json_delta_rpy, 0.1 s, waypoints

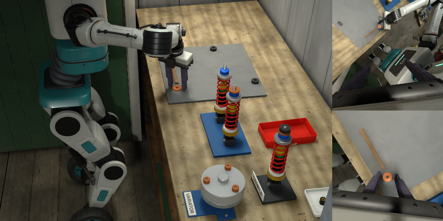R 394 -168 25, 9 10 -99, 75 -66 0, 52. L 276 92 466, -28 -31 -91, -51 -76 42, 128. Base. Camera 76 -1685 1124, 14 77 -62, 98 -18 -1

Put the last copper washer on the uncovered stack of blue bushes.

{"right": {"position": {"x": 0.0, "y": -0.1, "z": 0.0}, "rotation": {"roll": 0.0, "pitch": -0.1, "yaw": 0.0}, "grip": 0.09}, "left": {"position": {"x": -0.5, "y": 0.1, "z": 0.1}, "rotation": {"roll": 0.1, "pitch": 0.2, "yaw": 0.1}}, "base": {"forward": -0.4, "left": 0.0, "turn_left": 0.0}}
